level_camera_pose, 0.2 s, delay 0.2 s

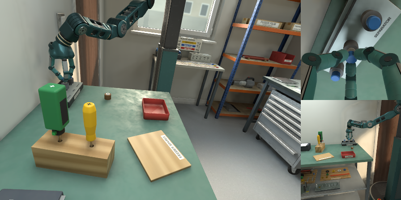R -352 298 710, 0 100 0, 100 0 10, 12, tips 0 -13 151, 13 7 151, -13 7 151. Base. Camera 393, 6 45 89, 99 -13 0
R412575428500600500600500510012t500500500i500500500m500500500 B500500500

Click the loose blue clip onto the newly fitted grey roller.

R412577428500600500600500510017t500523485i469482475m531482476
